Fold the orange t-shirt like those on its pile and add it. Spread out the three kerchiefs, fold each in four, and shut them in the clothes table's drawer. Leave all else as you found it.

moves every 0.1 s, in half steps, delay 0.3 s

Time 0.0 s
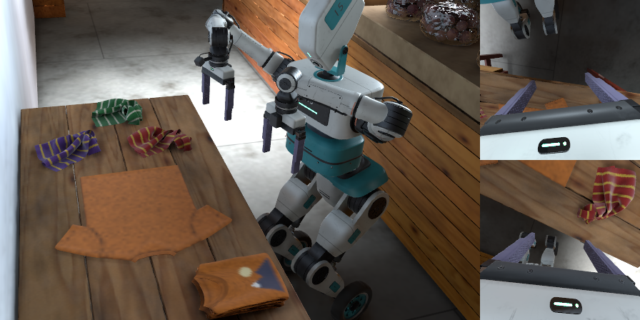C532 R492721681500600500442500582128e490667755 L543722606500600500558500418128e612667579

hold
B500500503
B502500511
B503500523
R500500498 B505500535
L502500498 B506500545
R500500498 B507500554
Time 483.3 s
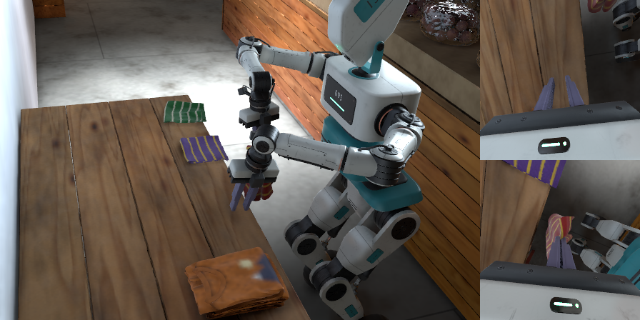C532 R529743648503600502581497558002e518679721 L512739568479596518594514531028e599680540

R505496486498474500500
R507496485498474502500
R507494485500474502500
R505494486500474502500
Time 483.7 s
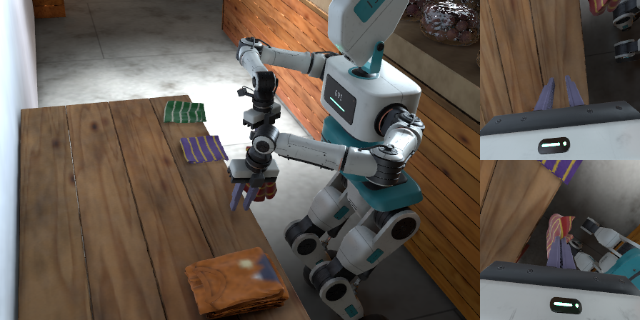C532 R530742646502600501570498571002e518679719 L512739568479596518594514531028e599680540

R505496486498474500500
R505498486498476500500
R505498486500476500500
R505498486500474500500
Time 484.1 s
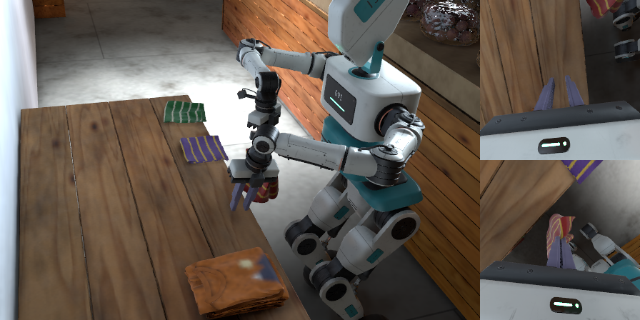C532 R531740642500600501553499585002e519679715 L512739568479596518594514531028e599680540

R505498488500474500500
R507498487500474500500
R507498485500474500500
R505498486500474500500
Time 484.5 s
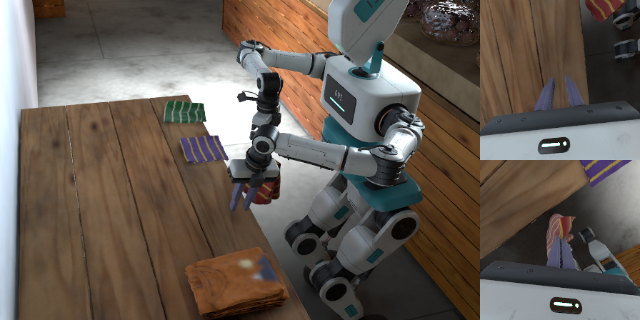C532 R532740639500600500535500594002e519680712 L512739568479596518594514531028e599680540

R503498488498474500500
R503498488498476500500e503494490
R505498486500476500500
R505498486500474500500
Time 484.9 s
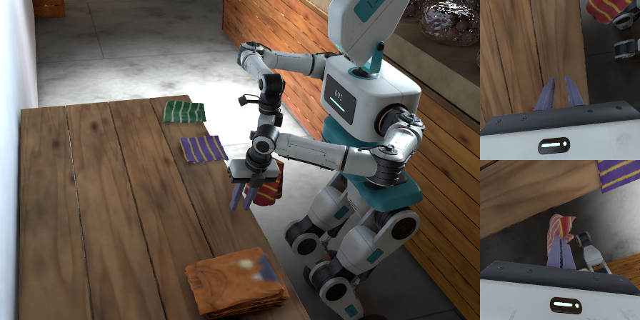C532 R533739636500600500519499598002e519680709 L512739568479596518594514531028e599680540

R505498486500474500500
R503500488500474500500
R503500488500474500500
R503500486500474500500
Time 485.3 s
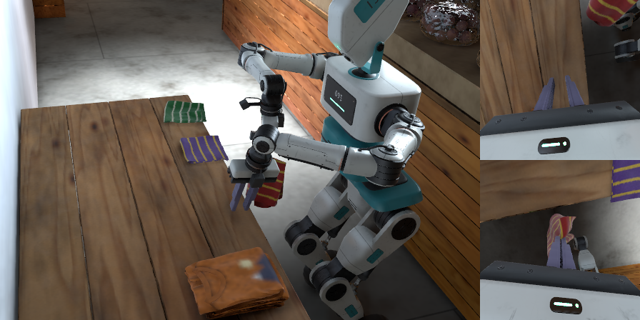C532 R535739633500600500497500600002e520679706 L512739568479596518594514531028e599680540

R503500486500476502500
R503500488500478502500
R503500492500486500500
R502500498
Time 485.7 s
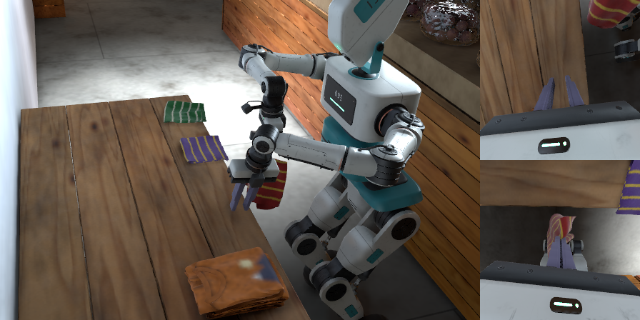C532 R535739630500600500477500597002e521680703 L512739568479596518594514531028e599680540

hold
hold
hold
B505500500
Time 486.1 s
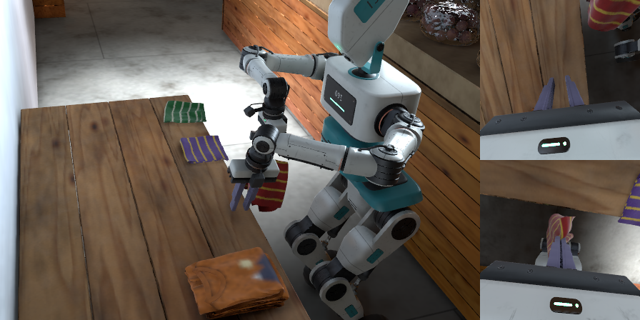C532 R536739629500600500469500595002e521680702 L512739568479596518594514531028e599680540

R500500500500498500500 B517500499
B532500497
B545500496
B551500496
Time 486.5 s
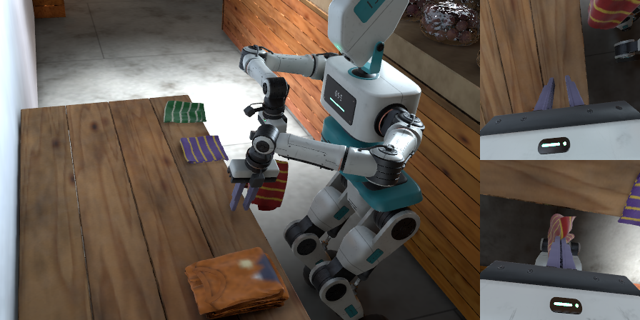C532 R535739628500600500469500595002e518680701 L511739568479596518594514531028e596680539

B551500496
B543500497
B530500498
B513500499
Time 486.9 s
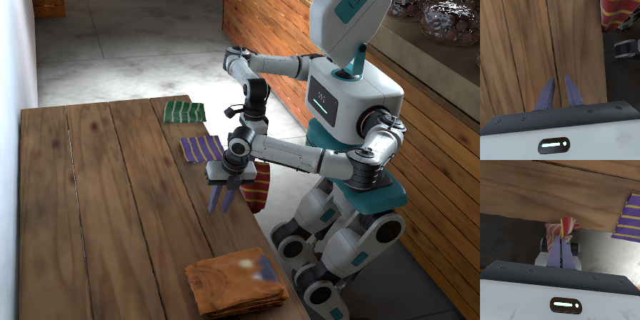C532 R518739624500600500469500595002e504680697 L494739564480596519594514530028e581680534

hold
hold
hold
hold
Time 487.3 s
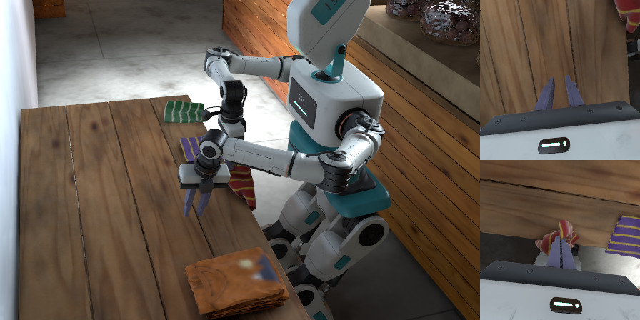C532 R504739620500600500470500595002e491680694 L479740560480596519595514530028e566680530

hold
hold
hold
R479500492498500506500
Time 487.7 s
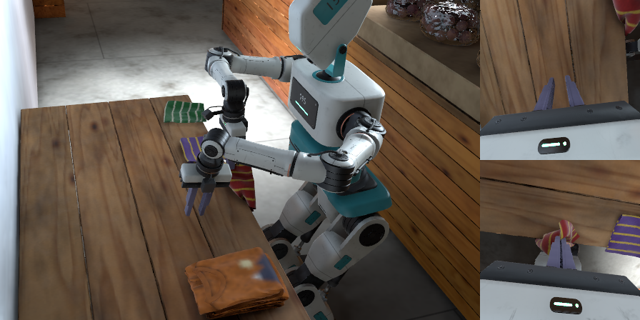C532 R505739620500600500470500595002e492680694 L481739560480596519594514530028e567680530

R459500483497500510500
R450502480497498512500
R450502480495498512500
R452502480495500512500
R450502480495500512500
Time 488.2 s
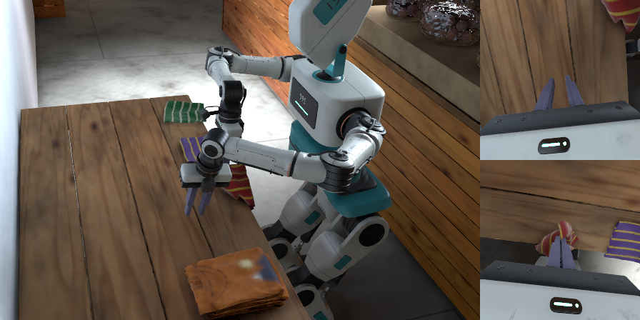C532 R498739618494600499469499595002e492679693 L480739560480596519594514530028e567680530

R450504480495498512500
R450504482495500512500
R450504482495500512500
R450504482497500512500
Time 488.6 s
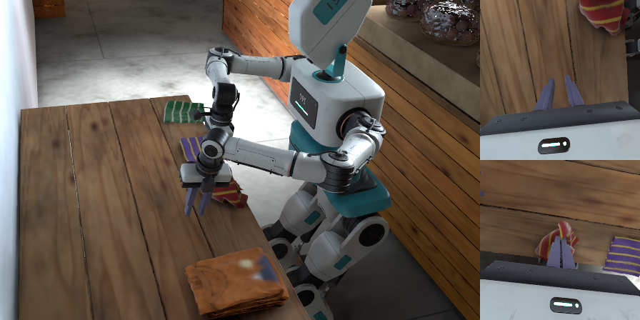C532 R488740614486599495469500595002e492679691 L480739560480596519594514530028e567680530

R450506482497500512500
R448508482497500512500
R447510484495500512500
R449512486495500512500
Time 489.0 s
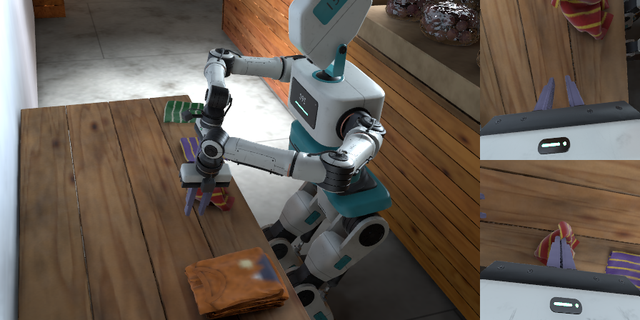C532 R478741609478597493469500595002e493680690 L480739560480596519594514530028e567680530

R453514486495500510500
R457514485497500510500
R463516489497500510500
R469516490497500508500
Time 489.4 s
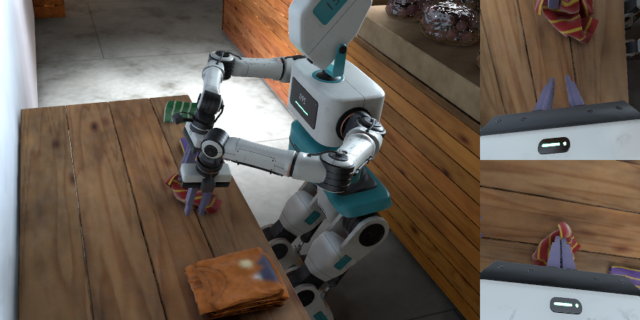C532 R466743606469595490469500595002e493681688 L480739560480596519594514530028e567680530

R473520492498500506500
R477526492498500504500
R481528493498500504500
R486526495
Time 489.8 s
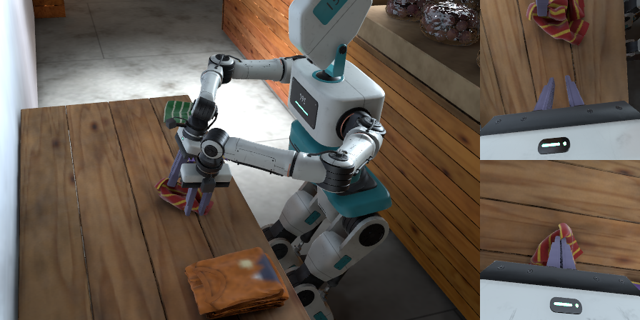C532 R459747603464592488469500595002e493683686 L480739560480596519594514530028e567680530

R494516496
hold
R498500500
hold
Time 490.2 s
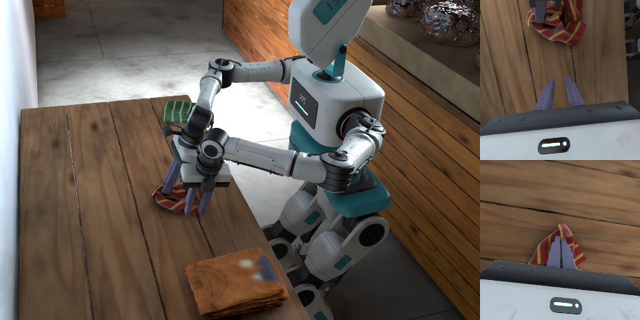C532 R455753602462592488469500595002e494687684 L480739560480596519594514530028e567680530

R500500500500500502518
hold
R500498500500500500532
R500494502
R504490502500500500515
R508486501
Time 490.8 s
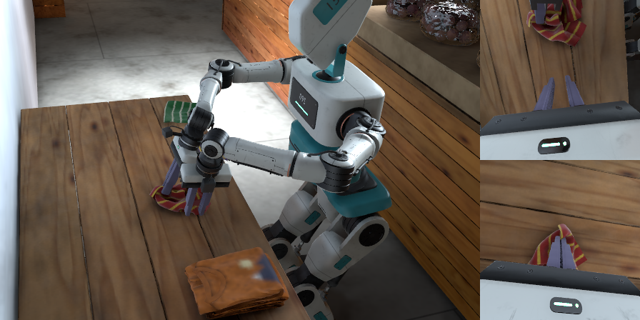C532 R455753602461591488469500595014e494687684 L480739560480596519594514530028e567680530

R510486501
R506492502
hold
R500500500
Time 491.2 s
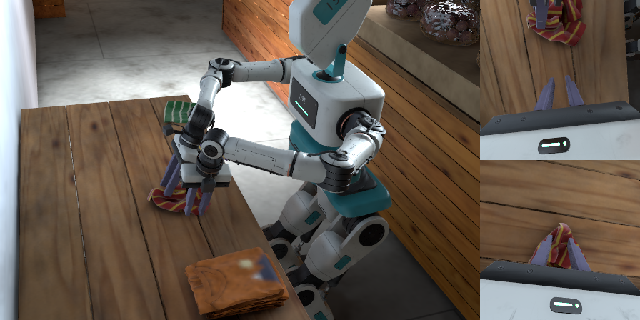C532 R456750602461591487469500595040e494685685 L480739560480596519594514530028e567680530

hold
hold
hold
R502500500
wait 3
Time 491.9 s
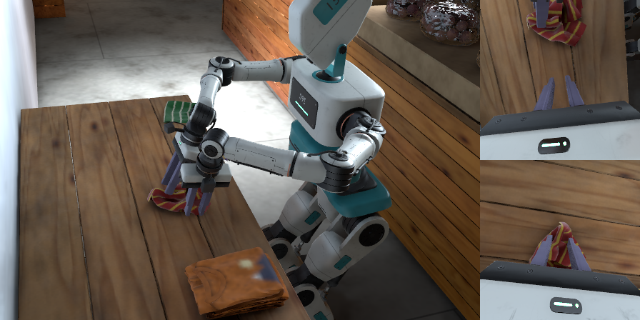C532 R456750603461591488469500595040e494685685 L480739560480596519594514530028e567680530

R503474510502508494500
R505452518503518486500
R507458517501524482500
R508480519501526482500
R504492522499526482500
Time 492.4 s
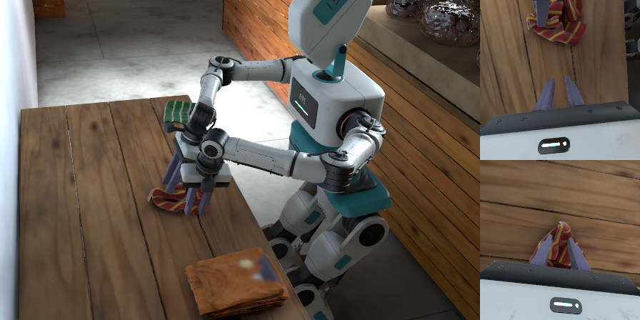C532 R457746604463593490473500596040e494682685 L480739560480596519594514530028e567680530

R502498522497526482500
R502502522497526482500
R502504522497526482500
R502502522497526482500
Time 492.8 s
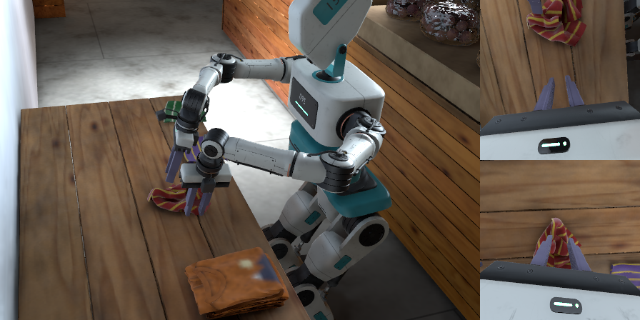C532 R458742608475597495492503600040e495682684 L480739560480596519594514530028e567680530

R500502524497526482500
R500502524497526482500
R500502526497526484500
R500500526497526484500
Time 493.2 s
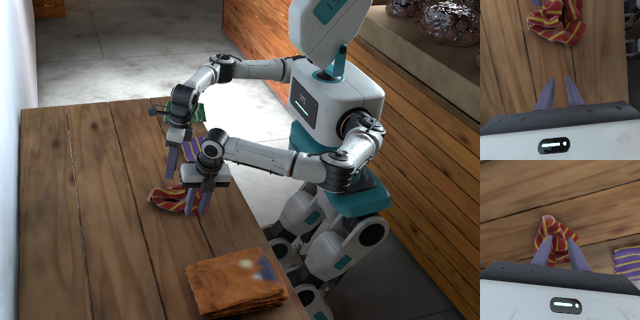C532 R459742613488599496513505599040e494683686 L480739560480596519594514530028e567680530

R498502528497526482500
R496502528497526482500
R496502528497526482500
R496502530497526482500
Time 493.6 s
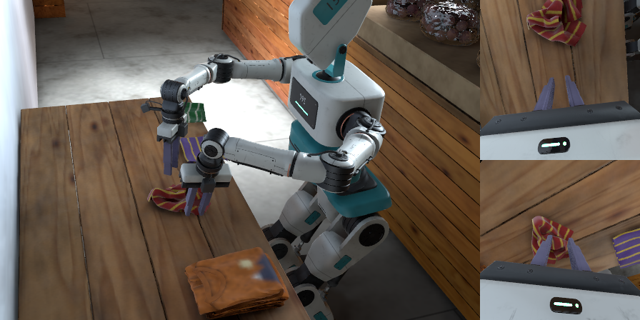C532 R459742619500600495533505594040e492684689 L480739560480596519594514530028e567680530

R496504530497524484500
R497502518497514490500
hold
hold
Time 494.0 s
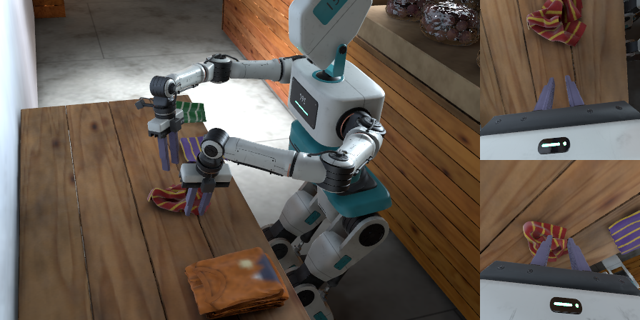C532 R458743625511599492550502587040e491686693 L480739560480596519594514530028e567680530

R502500500502500500500
R500500500
hold
hold
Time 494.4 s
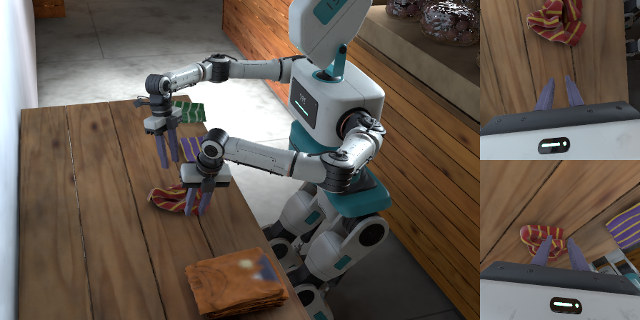C532 R457743627514598490555501584040e490687695 L480739560480596519594514530028e567680530

R499500492498500498500 L503502544502500498500
R501502484498500496500 L507502588502500494503
R501504482498500496500 L510504600502502494500
R501504484496500496500 L509506590504502494500
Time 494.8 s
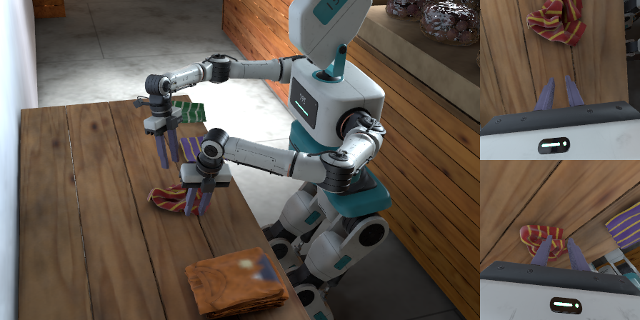C532 R457743627515598490555500583040e491687693 L480739561480596519594514530028e566680531

R501504486496500496500 L508508582506502494500
R501506486498500496500 L506508578504502494500
R503508488498500496500 L506510570504500494500e468496525
R503508490498502496500 L505512560504500494500e474494522
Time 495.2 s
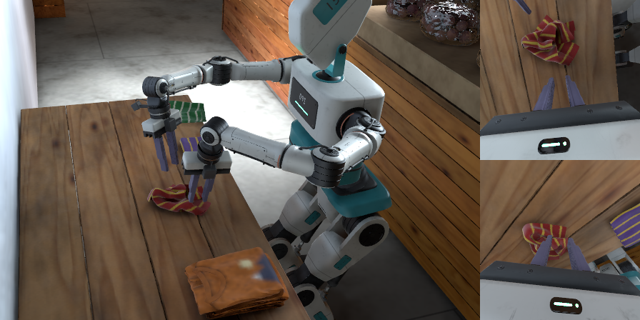C532 R457743623518598488555501583040e492687689 L482740582485597521595509529031e559679535

R501508492498500496500 L504514550504502494500
R501508492498500496500 L503516542504502494500
R502514494498500496500 L501520536504500496500
R504518496498500498500 L500526530502500498500
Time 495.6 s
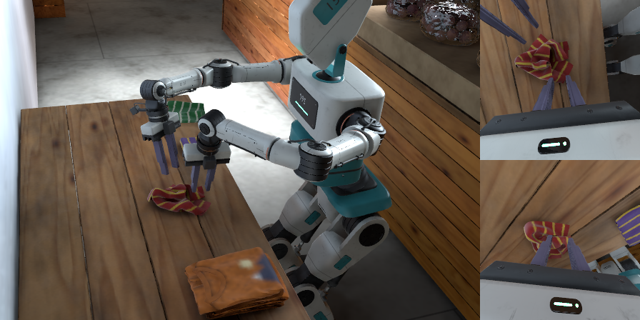C532 R458745620521597486556500583040e493688686 L483743596489597523596504529031e553678540

R504524498498500498500 L500534520
R502530500498500498500 L499538516
R500530498 L499536508
R500526500 L500530502
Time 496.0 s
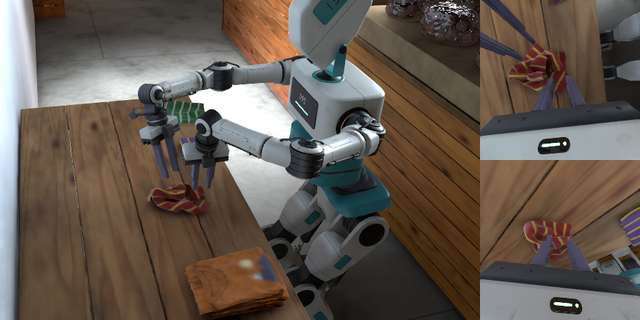C532 R459748619523596484555500583040e493691686 L483748604493597525596500528031e549681543

R500524500 L500528500
R500526500 L500526500
R500526500 L500526500
R500524500 L500524500
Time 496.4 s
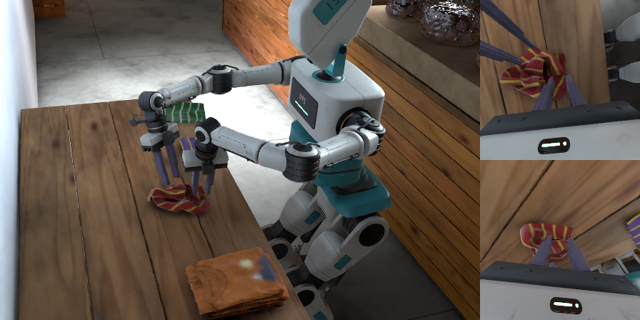C532 R459755619524596484555500583040e493694686 L483755605493597525596500528031e548684543

R500522500 L498520500
R500522500 L500518500
hold
hold
